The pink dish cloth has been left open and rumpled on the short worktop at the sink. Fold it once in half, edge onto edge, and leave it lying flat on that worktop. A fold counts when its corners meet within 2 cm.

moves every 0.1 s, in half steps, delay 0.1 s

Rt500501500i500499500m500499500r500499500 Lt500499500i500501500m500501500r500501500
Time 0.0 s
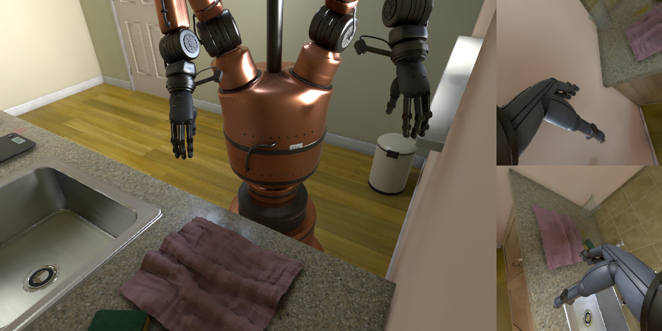C536 R465597404500600499502499400081t513490603i518589604m503590605r489590602e453487471 L577579390500600501497499600081t513510603i518411604m503411605r489410602e575484473

R499504498500502500500t500512501i500488501m500488500r500488500 L491506495500502500500t500489501i500512501m500512500r500512500
R500510494500506500500t500512501i500486501 L476516484500506500500t500488501i500514501r500512500
R499518487500512500500t500514500i500487500m500488500r500489500 L459530471498512501500t500486500i500513500m500512500r500511500
R501526480498518501500t500512500i500489500m500488500r500489500 L443542460498518501500t500488500i500511500m500512500r500512500
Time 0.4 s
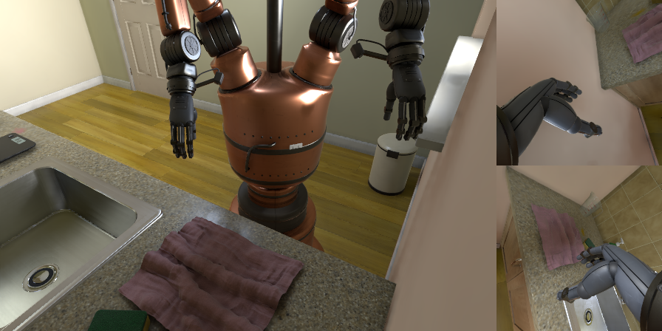C536 R465598403500600499499499400065t513501604i518576605m503579605r489579602e454488469 L573582387500600501501499600065t513500604i518424605m503421605r489421602e574484471

R500532478498520501500t500506500i500495500m500489500r500489500 L432548454498520501500t500498500i500501500m500501500r500508500
R501534476498522501500t500506500i500495500m500495500r500495500 L425554450498522501500t500489500i500506500m500504500r500508500
R499536477498522501500t500502500i500499500m500500499r500497500 L421556447498522501500t500495500i500504500m500505500r500504500
R499536477498522501500t500509500i500495500m500499500 L421556445498522501500t500496500m500505500
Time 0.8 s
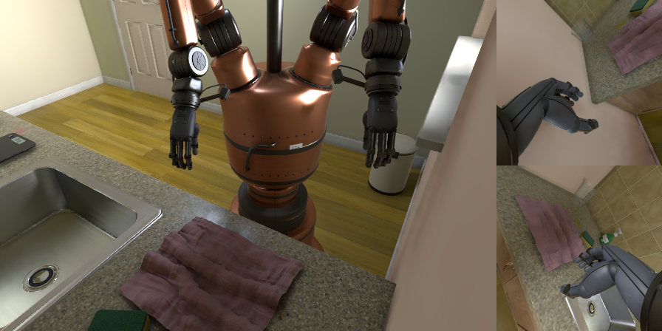C536 R465605398499600498483498401046t513510604i518568605m503568605r490569602e458491460 L558593377500600500516500599047t513489605i518431605m503428605r490432602e572491457

R499536477500524500500t500499500i500499500m500499500 L421556447496524501500t500498500i500502500m500501500
R501536476498524501500t500506500i500496500m500497500r500499500 L424556448496524501500t501487498i500508499m500503499
R502540478498520501500t500498500i500501500m500499500 L426562449498520501500t500501500i500499500m500502500
R500542478498518501500i500501500m500499500 L430568452498518501500i500498500
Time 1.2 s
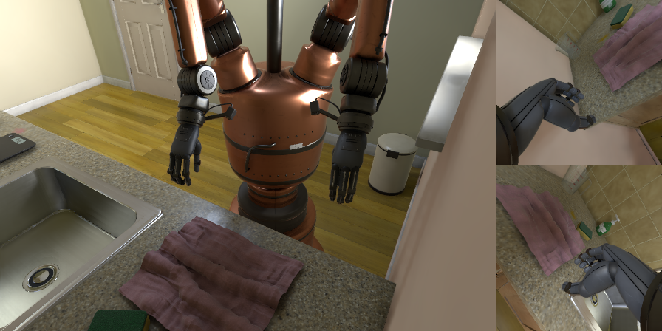C536 R465613392499600497467497406039t513514605i518565605m503567605r490567602e463497449 L542605365499600498533502594034t513481604i518437605m503433605r490433602e569504442

R499546481500516500500 L434574457498516501500
R500548483500514500500 L442574461498514501500
R501542487498510501500 L453566467498512501500t500501500
R500534489498508501500 L462554474498508501500
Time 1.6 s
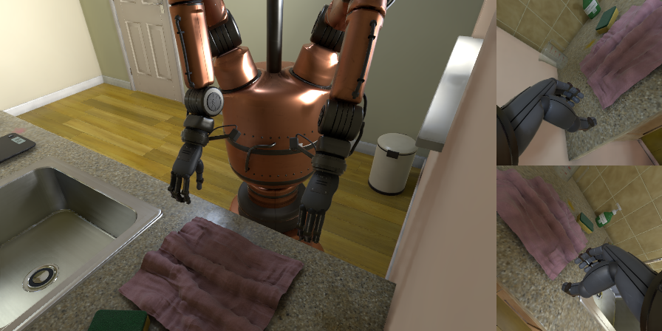C536 R465624388499600497456497410042t513512604i518566605m503567605r490567602e468506439 L528621356499600498544502590042t513488605i518434605m503433605r490433602e563521430

R500520494500506500500 L477534485498504501500
L490514495
R500500500
L501498502
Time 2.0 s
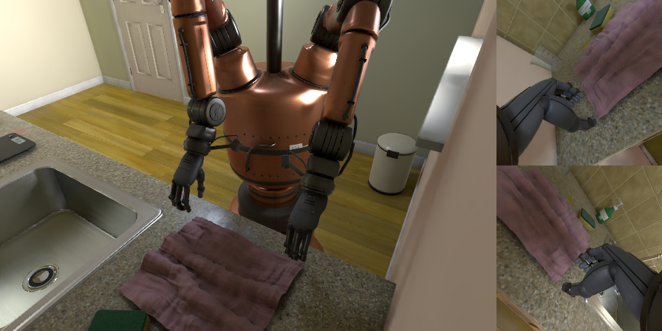C536 R465627387498600497453497412042t513512604i518567605m503567605r490567602e469510436 L524628353498600497546503589042t513488605i518434605m503433605r490433602e560530426

hold
hold
R502502499 L500502500500502500500
R503512497500502500500 L497512499
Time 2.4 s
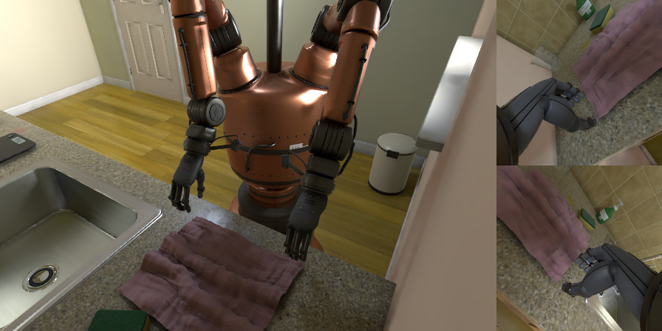C536 R465628387498600497453497412042t513512604i518567605m503567605r490567602e469510436 L524628353498600497546503589042t513488605i518434605m503433605r490433602e560530426

R505524490 L494526496500504500500
R506536487500504500500 L491538495500504500500
R506540487498504501500 L494542496500504500500
R503538492 L495540498
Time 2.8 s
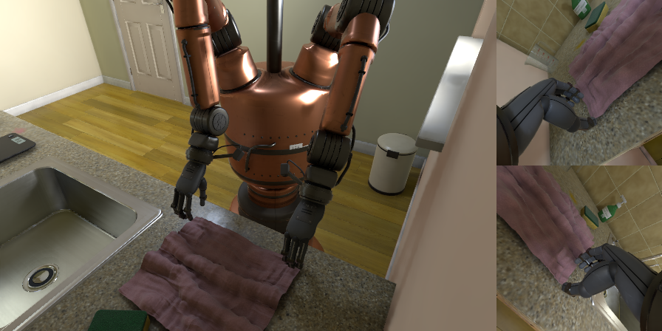C536 R466634385498600497451497413042t513512604i518567605m503567605r490567602e471515432 L522634352498600497549503587042t513488605i518434605m503433605r490433602e561535424

R502534495500502500500 L497536499500502500500
R501526497 L498528501
R500518500 L500520500
R500510500 L500510500
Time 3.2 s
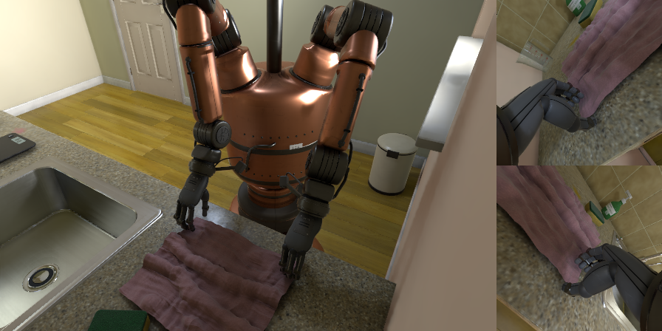C536 R466640383498600497450496413042t513512604i518567605m503567605r490567602e472522428 L522641352498600497550503587042t513488605i518434605m503433605r490433602e561542423

R501508502 L500506500
L501508502
R501506502
hold
Rt501500500i500499500m500499500r500494500 Lt500499500i500501500m500501500r500504500
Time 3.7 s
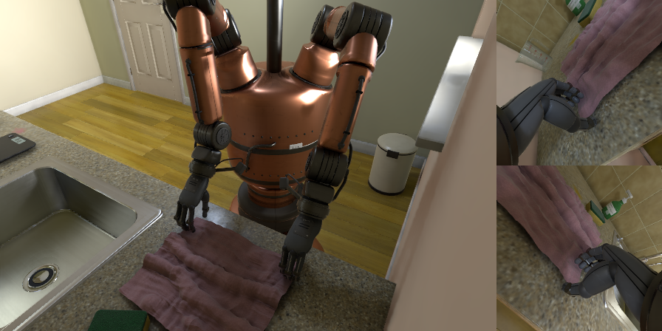C536 R466641383498600497450497413042t512513604i518567605m503567605r490567602e471523428 L522642351498600497550503587042t513488604i518434605m503433605r490433602e560543422

Rt501506500i500496500m500498500 Lt500494500i500503500m500502500r500506500
R498504501t501514498i500492499m500496499 Lt501486498i500508499m500504499
Rt502522496i500488498m500494499r500497500 Lt501478495i500512498m500506498r500504500
Rt502521495i500489498m500493499r500497500 Lt502478495i500511498m500507499r500503500
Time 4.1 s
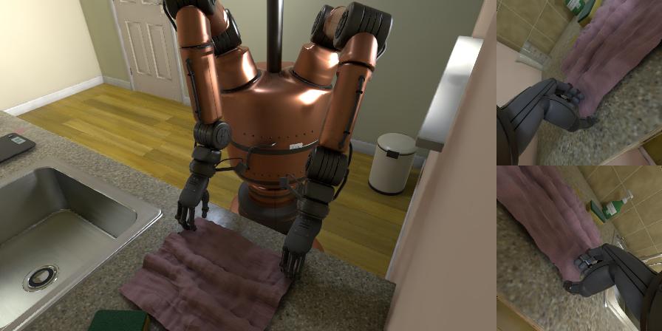C536 R466641384499600497450497413030t513520604i518561605m503564605r490562602e471523428 L522642352499600498550503587031t513482604i518439605m504436605r490438602e560543422

R500504500t500506499i500496500m500496500r500495500 Lt499507502i500496501m500500501r500498500
Rt499495502i500501501m500498501r500494500 Li500491502
Rt499492503m500499501r500495500 L501504504t499514503i500490502m500496502
R501504502t499494502r500496500 Lt500510501i500496500
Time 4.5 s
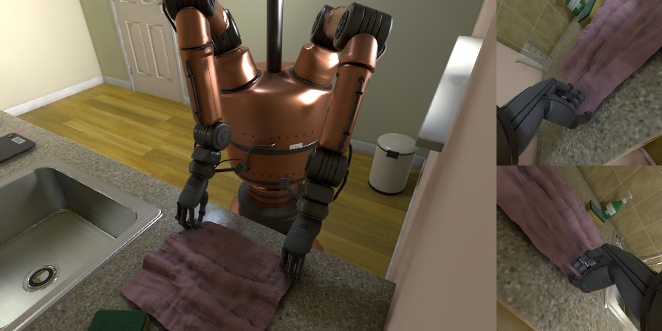C536 R466641383498600496450496413015t513529602i518555604m503559604r490556602e471523427 L522642351498600497550504587026t513477604i518438605m504438605r490437602e561543422

Rt500496501 L501508502t500510501i500500499m500499500
R501506502 Lt500504501i500503500m500502500r500505500
Rt500495501r500501500 Lt500496500i500504500m500503499r500506500
Rt500494502i500503501m500500501r500504500 L501510504t501487498i500507499m500504499
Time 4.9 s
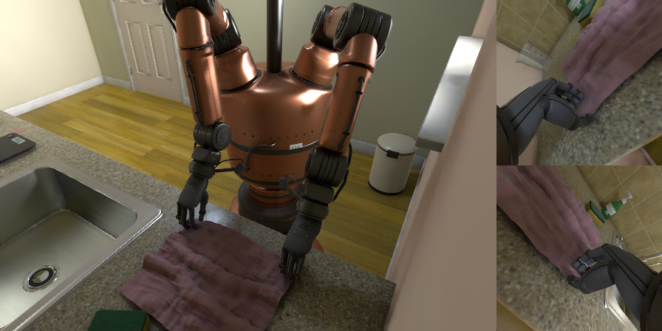C536 R466641383498600496450496413017t513527603i518555605m503558604r490553602e471523427 L522642351498600497550504587029t513480604i518438605m504438606r490440602e560543422

Rt499493502r500505500 Lt502480494i500510497m500506498
Rt499498502i500499501m500496501r500500499 L500508500t502481494i500509498r500502500
Rt500504499i500496499m500498500r500496500 L500504500t501487496i500507499m500505499r500503500
R501506504t501513496i500491498m500496499r500495500 L501504502i500505499m500504500r500503500
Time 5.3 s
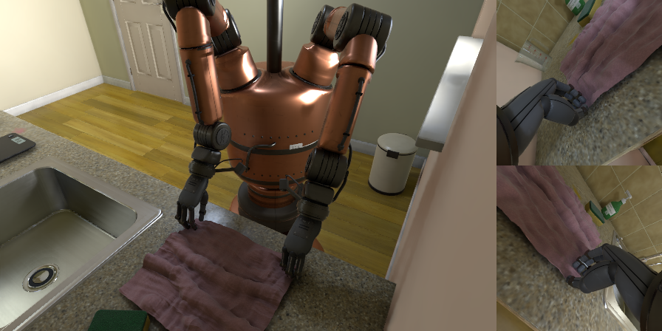C536 R466641383498600496450496413017t513526604i518556606m503556605r490556602e471523427 L522643351498600497550503587003t514462599i518448603m504444603r490444602e560544422

Rt502517494i500490497m500496498r500495500 L501506502i500504499m500504500r500504500
Rt501510497i500494498m500497499 Lr500504500
Rt500502500i500498499m500499500 L501506502t500500501i500502500
Rt500499501i500499500m500500501r500499500 Lt499503502i500500501m500500501r500502500
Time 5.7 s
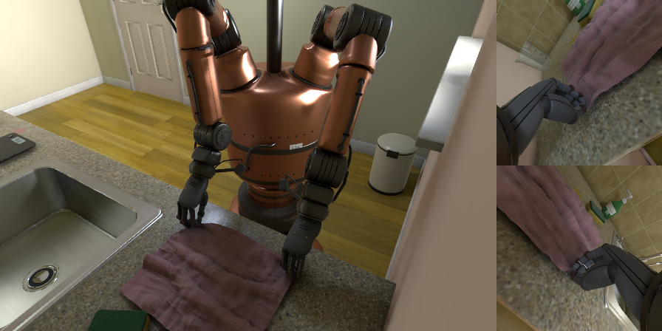C536 R466641383498600496450496413002t514536601i518549604m504552603r490550602e471523427 L522643351498600497550504587000t514459599i518451603m504449603r490448602e561544422

R501504502t499496502i500500501m500501501r500499500 L501508504t499506503i500499501r500502500
Rt499495502i500501501 Lt499506503m500499502
R501506502r500499500 Lt499507503i500497502r500502500
Rt500499500i500500501m500500501r500498500 Lt500504502i500498501m500500501
Rt501506498i500497499m500498500 Lt500497499i500503499m500502500
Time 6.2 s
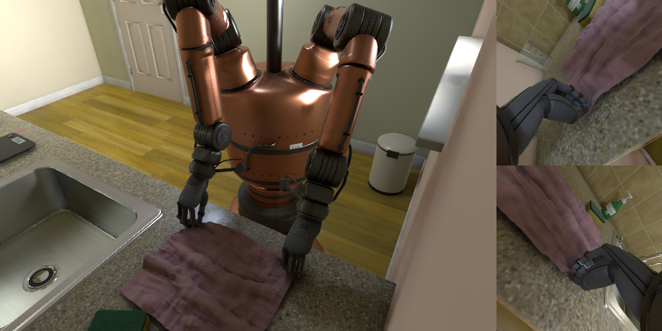C536 R466641383498600496450496413005t513534603i518549604m504552604r490549602e471523427 L522642351498600496550504587000t513462601i518451604m504449604r490451602e561544422

Rt501513495i499493497m500496499 Lt501492497i500506498m500504499r500501500
R501506502i499493497 L501508502
Rt501512495m500497499 Lt501493497r500501500
Rt502512494i500492497 Lt501492496i499506498m500502499r500501500
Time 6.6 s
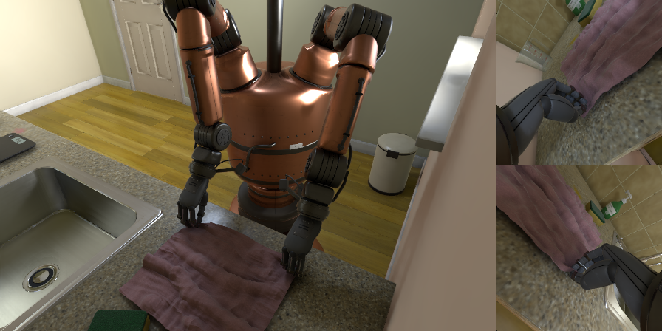C536 R466641383498600496450496413000t513536602i517549604m504550603r490547602e471523427 L522643351498600497550504587000t513459600i518452603m504452603r490452602e561544422

Rt502513494i500491497r500499500 L501508504m500502500
Li499507498r500501500
hold
Rm500498499 Lt502492497m500502500r500501500
hold
R501500502m500498500 L503504501i500508497m500502499r500501500
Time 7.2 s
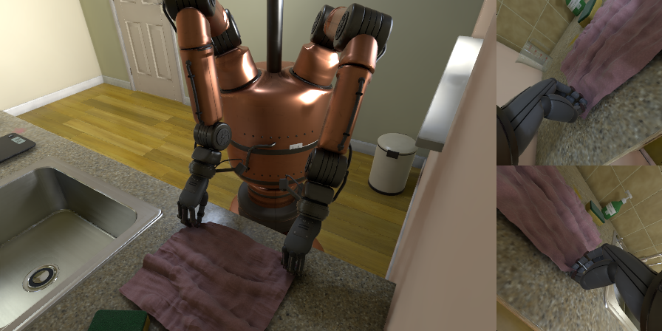C536 R466641383498600496450496413000t513536602i517549604m503549603r490546602e471523427 L522642351498600496550504587000t512458600i517453604m504453603r490454602e561544422

R501484502500498500500 L503488503500498500500t502491496m500503499r500501500
R500462500496496501500i500490497m500498500 L501464504496498501500
R501436502494496502500t502513494m500497499 L500434504494496502500r500501500
R501418504494494502500r500499500 L500414506493494503500i499509497
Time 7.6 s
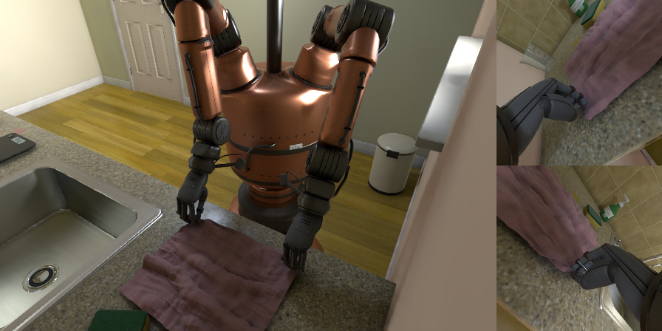C536 R466636383498600495452494413000t513537602i518548604m503549604r490546602e471520429 L522638351497600495549506587000t512457600i518452604m503454604r490455602e561540423

R503412503494494502500t502513494i499490496 L501410508493494503500t500506504i499501501m500502501r500505500
R501446502497496503500 L501446504r500503500
L501482502i500503501m500503501
R499500498500500500500 Li500505500m500503500
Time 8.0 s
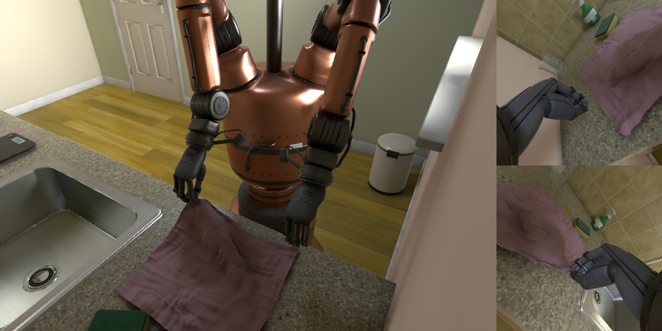C536 R467622384496600491455490411000t513537602i518548605m503548604r490546602e471508437 L522623353496600491546510588000t512462604i517452605m503455605r490458603e561527427

Li500506500
Lt501496499i500503499
Lt501495499
L501506508502498499500t501500499i500498499m500497500r500496500
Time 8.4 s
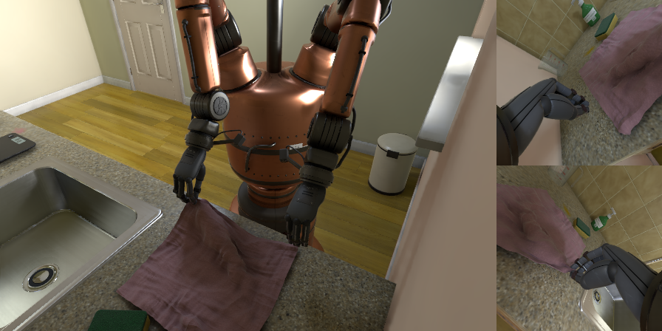C536 R467622384496600491455490411000t513537602i518548605m503548604r490545602e471507437 L522623353496600491546510588000t512463604i518455606m503457605r490458602e561526427

L500514517t500511501i500491500m500490501r500491500
L501518523504496499500t500521500i500486500m500482500r500483500
L501520525504496499500t500520500i500485500m500486500r500481500
L501520525504496499500i500489500m500489500r500487500
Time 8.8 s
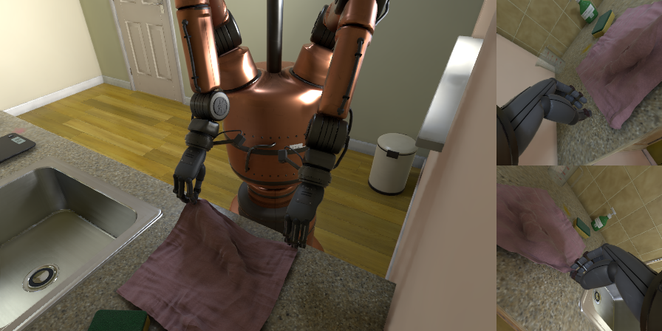C536 R467622384496600491455491411000t513537602i518548605m503548604r490545602e471507437 L522626356497600493544507590019t513476605i518444606m503444606r490446602e559526428

L503522525504496499500
L501520523504496499500
L501518523504496499500
L500512515502496499500
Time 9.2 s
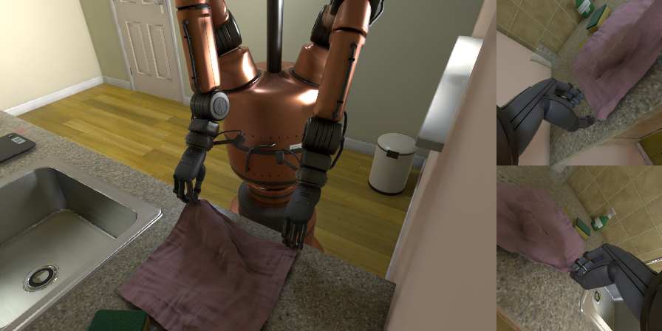C536 R467622384496600491455491411000t513537602i518548605m503548604r490545602e471507437 L523631361498600496541504591035t513485604i518436606m503437606r489436602e557526428

L500504506
L501500502
hold
Lm500499500r500499500
L498506501
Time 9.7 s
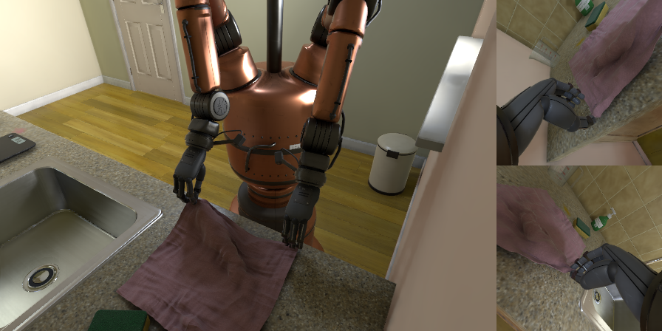C536 R467622384496600491455491411000t513537602i518548605m503548604r490545602e471507437 L523632363499600496540504592036t513485604i518436606m503437606r489436602e555526428

L494516500
L494524500
L494526500500502500500
L494526502
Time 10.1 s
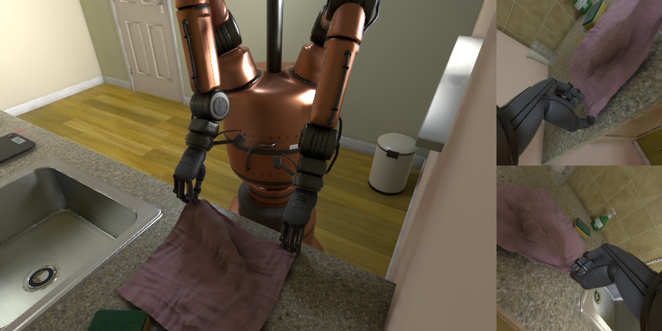C536 R467622384496600491455491411000t513537602i518548605m503548604r490545602e471507437 L522636363499600496540504592036t513485604i518436606m503436606r489435602e554528427

L496524501
L498522501
L500516500
L500510500
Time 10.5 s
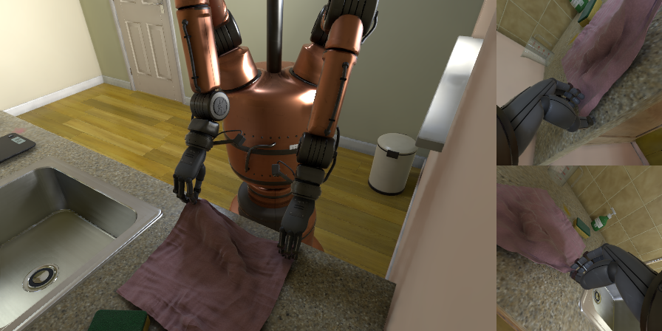C536 R467622384496600491455491411000t513537602i518548605m503548604r490545602e471507437 L521641363499600497541504591036t513485604i518436606m503436606r489435602e554533426

L500508500
L501506502
L501508502502500499500
L500506500t500500501
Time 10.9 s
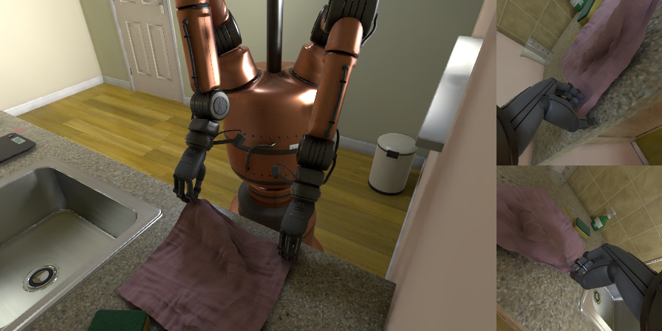C536 R467622384496600491455490411000t513537602i518548605m503548604r490545602e471507437 L521642363499600497541504591036t513485604i518436606m503436606r489435602e554534425

Lt500497501i500503500m500504500r500504500
L501506502t500496500i500504499m500502499r500507500
Lt501487498i499508499m500504499r500507500
L501506502t502479494i499512497m500506498r500505500
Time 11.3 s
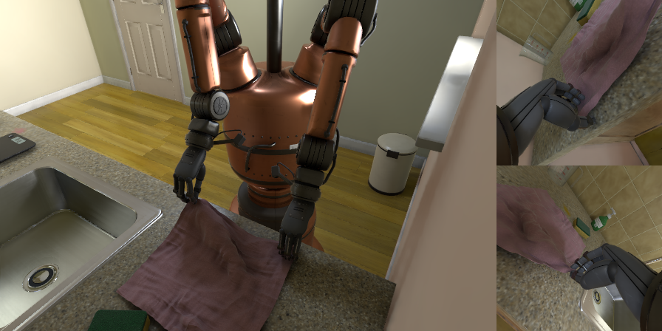C536 R467622384496600491455490411000t513537602i518548605m503548604r490545602e471508437 L521642363499600498541503591033t512485605i518440605m503438605r489440602e554534425

Lt502482496i500508498r500503500
Lt501486496i500508498m500506499r500504500
Li500505499m500505500r500504500
L501502502t500498500i500503500r500504500
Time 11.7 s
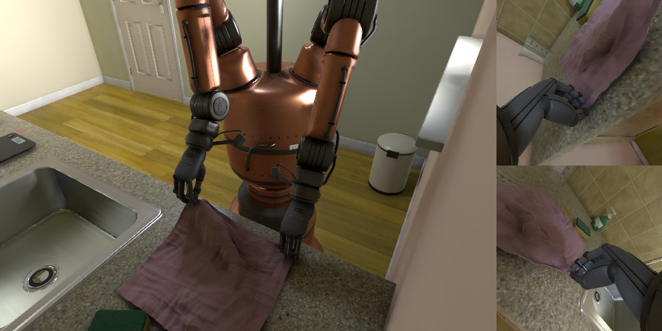C536 R466622384496600491455491411000t513537602i518548605m503548604r490545602e471508437 L521642363499600497541503591004t514464600i517451603m503445603r489445602e554534425

L500504500t499502502i500501501r500504500
Lt499504502i500499501m500501501r500504500
L501506502t499505502
Lt499505502i500498501r500503500
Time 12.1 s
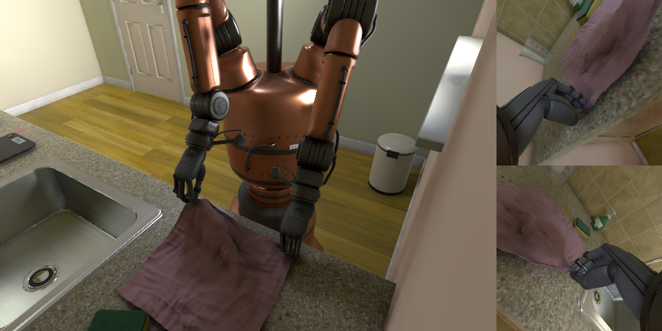C536 R467622384496600491455490411000t513537602i518548605m503548604r490545602e471507437 L521642363499600497541503591004t514466602i517452603m503448604r489450603e554534425

hold
Lt500502501i500499501
L501506502t500500501i500500501m500501501
Lt501493498i500504499m500503500
Lt502485494i500509497m501506499r500501500
L501506504t502484492i500510496m501506498r500502500
L501504504t501485493
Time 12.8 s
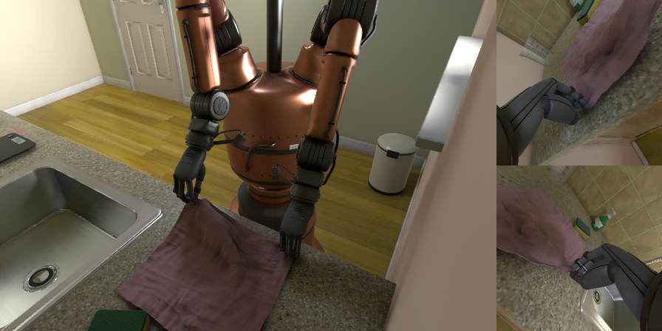C536 R467622384496600491455490411000t513537602i518548605m503548604r490545602e471508437 L521642363499600497541504591001t514465602i517453604m503451604r489453603e554534425

Lm500503499
Lt501485493m500503499r500501500
Li499511496r500502500
Lt501484493
R500498500 L501504502500500500500
R500488500 L500490500m500502500
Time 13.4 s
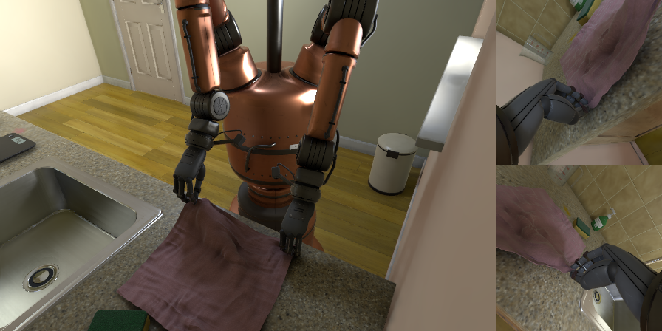C536 R467622384496600491455490411000t513537602i518548605m503548604r490545602e471508437 L521642363499600497541503591000t514465602i519453604m504455603r489456603e554534425

R501474502498498501500 L500470500498498501500i498512496m500503500
R500456504496496501500 L500440496494498502500t501484492r500501500
R500442506494496502500 L502420495493498503500i498513495m500503499
R500434504494496502500 L502408493493498503500t502482492m500503499r500502500
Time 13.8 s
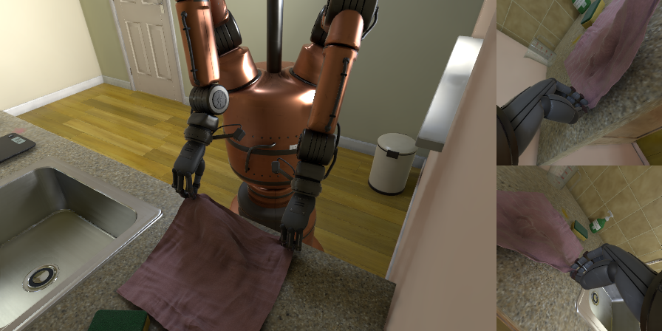C536 R466617384496599490456489411000t513537602i518548605m503548604r490545602e471504441 L521636362498600495540505592000t513464602i518453605m504456603r489456603e554529427

R501432504495496504500 L502404493493498503500
R501428502494496502500 L502400493493496503500i500514495
R501428504494494502500 L502398493491496504500m500503499
R501428504493494503500 L500400494491498504500t502482491r500501500
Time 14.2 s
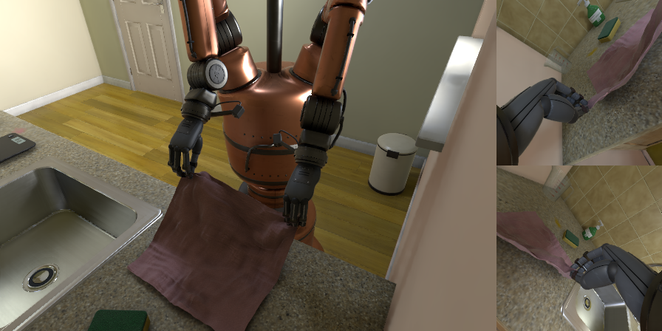C536 R467602384494599486459484410000t513537602i518548605m503548604r490545602e470494452 L522616360496599489538512592000t513464603i517453605m504456603r489458603e556515434

R503428503493496503500 L502400493493498503500t502482491m500504498
R503428501495496504500 L501400491493496503500i498513494
R503428501495494504500t502513494 L499400492491496504500t502482491
R504428499494494502500 L496400491491498504500
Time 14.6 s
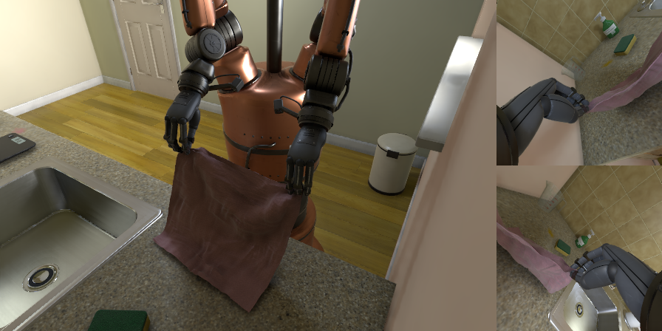C536 R467587385492598481463479409000t513537602i518548605m503548604r490545602e468487464 L522594358494598483535518592000t513463603i519455605m503456603r489459603e557504443

R501432497493496503500 L497404488491498504500
R489468478485498506500 L489444472485498506500
R474512455478498509500 L475498452478498509500
R464546437476498509500 L464540435474498510500
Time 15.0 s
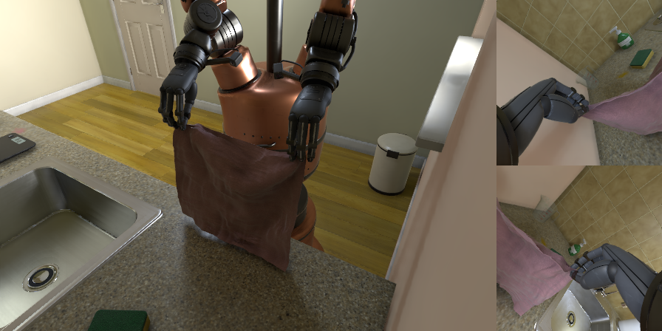C536 R466574383490596473467472410000t513537602i518548605m503548604r490545602e465484472 L520575355490596474533528590000t513463603i518455605m503456603r489459603e557498449

R461556429474500510500 L461556427474500510500
R462558431473500508500 L460558430473500508500
R463556433473498508500 L461556434473500508500
R462554435475500508500 L461552438476500509500
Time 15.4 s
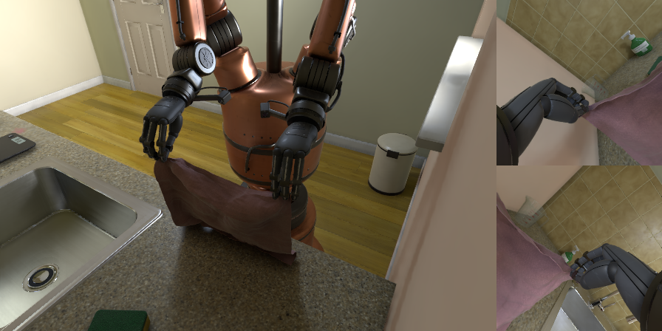C536 R458585368484588456470453417000t513537602i518548605m503548604r490545602e466493454 L512586339484589456530546583000t513463603i518455605m503456603r489459603e554512437

R464550441477500507500 L466548440478500509500
R473538453481500507500 L473538453481500507500
R481526467487500505500 L481528467485500506500
R489514483493500503500 L489514483491500504500
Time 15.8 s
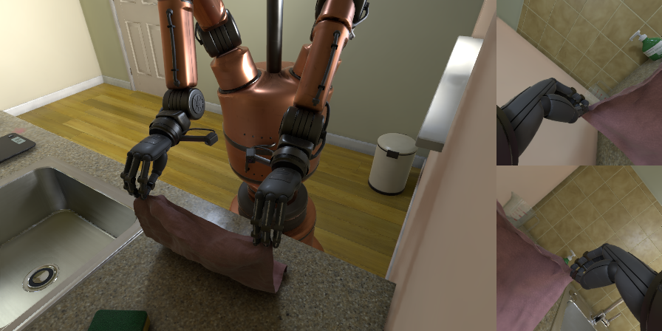C536 R451595355479579442473439426000t513537602i518548605m503548604r490545602e466508438 L504596326480580443527561575000t513463603i518455605m503456603r489459603e549530428

R494504496496500501500 L496504495
hold
hold
hold
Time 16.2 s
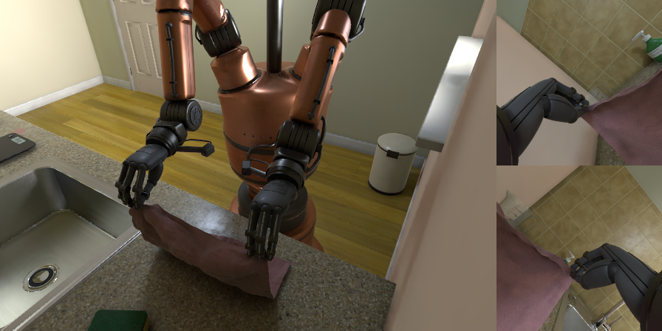C536 R449597352478577440474436428000t513538602i518548605m503548604r490545602e466511435 L503598324478577440526564572000t513463603i518455605m503456603r489459603e548535426

hold
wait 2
R500518506502498499500 L505516507502498499500
R501538513506496498500 L508534516506496498500
R502556521509496496500 L509550524507496497500
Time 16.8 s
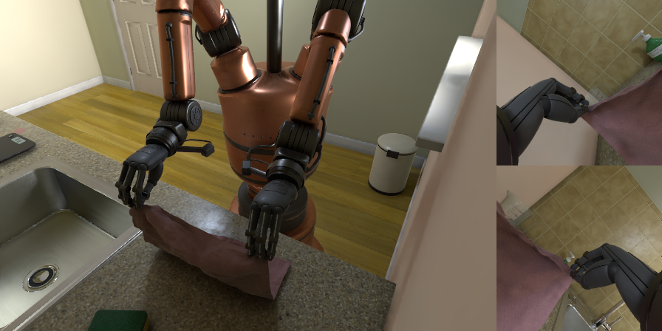C536 R449598353479577440474436427000t513538602i518548605m503548604r490545602e465512435 L503599324479577440526564573000t513463603i518455605m503456603r489459603e548535426

R504568526509496496500 L512560532509496496500
R506574532507496497500 L518566540507496497500
R509572535506496498500 L519566548506496498500
R511570539 L521564554
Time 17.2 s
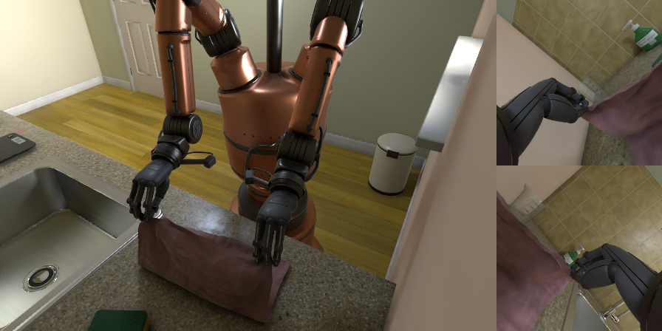C536 R450612358482581444475441423000t513537602i518548605m503548604r490545602e464519431 L506611331482581444525559577000t513463603i518455605m503456603r489459603e547537426

R512564542 L523560558
R516556547 L524556561
R520548550 L524552561
R518542547 L525550557
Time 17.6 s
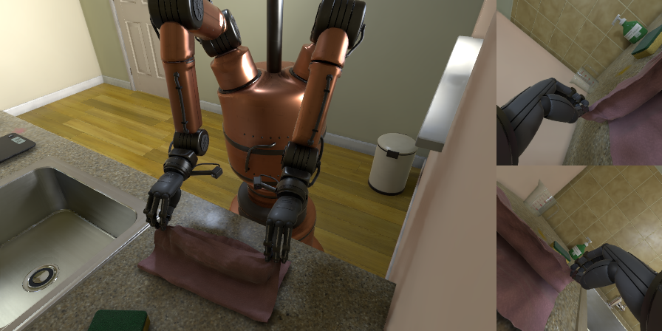C536 R453626367483582445476443422000t513537602i518548605m503548604r490545602e464529426 L511625343483582445524558578000t513463603i518455605m503456603r489459603e548539425

R515540539 L521550548
R510534526 L513544534
R506526515 L507532519
R503514507 L503518507
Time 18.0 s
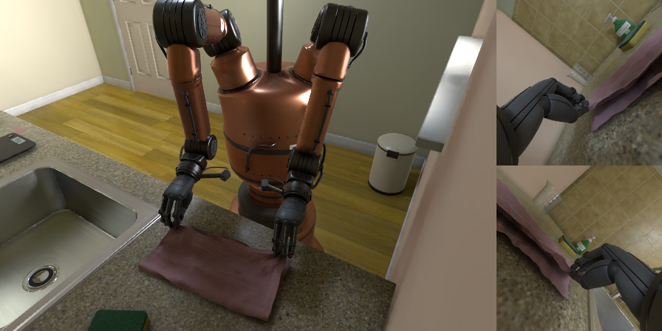C536 R456635375483582445476443422000t513537602i518548605m503548604r490545602e466537423 L515635354483582445524558578000t513463603i518455605m503456603r489459603e550543424

hold
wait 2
L500498500t502482492
Rt501506498i499494498m501500500r500503500 Lt502490496i499507497m501500500r500496500
Rt500494501i499503500m500505501r500508500 Lt500504500i499496499m500492501r499488501
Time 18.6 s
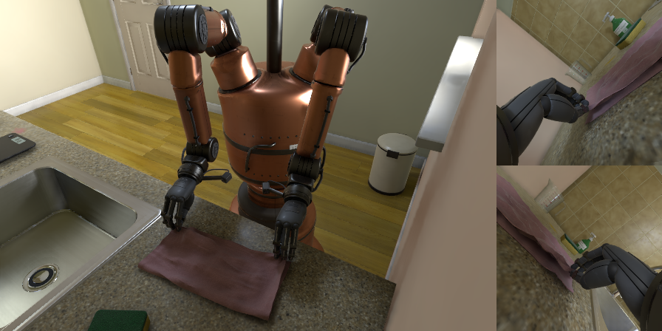C536 R456637376483582445476443422000t513537602i518548605m503548604r490545602e466539422 L515637354483582445524558578000t513463603i518455605m503456603r489459603e550545423

Rt500485503i499508501m500509502 Lt500515502i499489500m500488502r500486500
Rt500483502i500509500m500508501r500508500 Lt500517502i499488500m500487501
Rt500488502r500506500 Lm500492501r501493499
Ri500503500m500502500 Lm500497500
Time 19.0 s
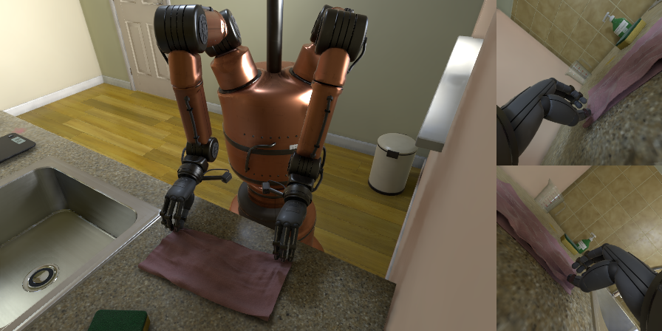C536 R456637376483582445476443422017t513526604i518555605m504556605r490554602e466539422 L515637354483582445524558578016t513474604i518446605m503445605r489446603e550545423

Rt500499500 Lt500502500i500499500r500497500
R501498502r500501500 L501498504
R508494514 L508494516
R515486528 L515486528
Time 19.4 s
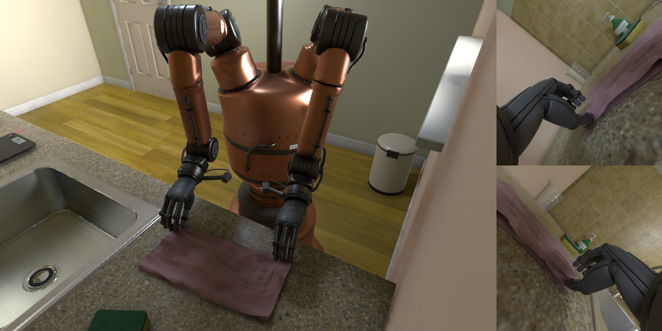C536 R456637376483582445476443422025t513521604i518558605m504558605r490558602e466539422 L515637355483582445524558578025t513479604i517442605m503442605r490442602e550545423

R520470539 L522470539
R521454543 L521456543
R518442536 L516442535
R513438523 L511438523
